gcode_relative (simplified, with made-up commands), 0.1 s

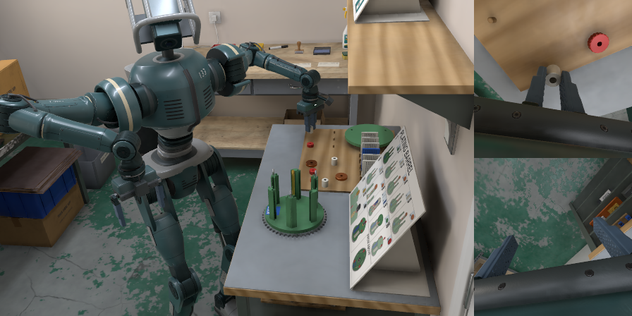R 314 -309 170, 0 0 -100, 0 100 0, 110. L 137 534 55, 0 0 -100, 1 -100 0, 21. Base. Camera 1310 -680 905, -71 50 -50, 62 78 -8

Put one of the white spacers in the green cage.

T2 G91 G1 X13.1 Y-15.9 Z7.6 A0.0 B0.0 C0.0 S0.0
